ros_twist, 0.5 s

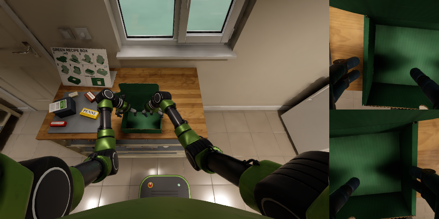R 544 75 918, 4 -3 -100, -2 -100 3, 79, tips 0 -49 145, 12 47 146, -12 48 145. L 547 249 927, 7 1 -100, -1 -100 -1, 81, tips 0 51 146, 12 -47 147, -12 -47 147. Base. Head 0 60. Camera 98 1 1772, 50 0 -87, 0 -100 0

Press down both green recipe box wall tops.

right_twist: {linear: {x: -0.001, y: -0.001, z: 0.000}, angular: {x: 0.00, y: 0.00, z: 0.00}}
right_gripper: {position: 0.078}
right_thumb: {thumb_x: 0.000, thumb_y: 0.000, thumb_z: 0.000}
right_index: {index_x: 0.000, index_y: 0.000, index_z: 0.000}
right_middle: {middle_x: 0.000, middle_y: -0.002, middle_z: 0.002}
left_twist: {linear: {x: -0.001, y: -0.010, z: -0.040}, angular: {x: 0.00, y: 0.02, z: 0.00}}
left_gripper: {position: 0.080}
left_thumb: {thumb_x: 0.000, thumb_y: 0.000, thumb_z: 0.000}
left_index: {index_x: 0.000, index_y: 0.000, index_z: 0.000}
left_middle: {middle_x: 0.000, middle_y: 0.000, middle_z: 0.000}
cmd_vel: {linear: {x: 0.000, y: 0.000}, angular: {z: 0.000}}
head: {pan: 0.00, tilt: 0.00}
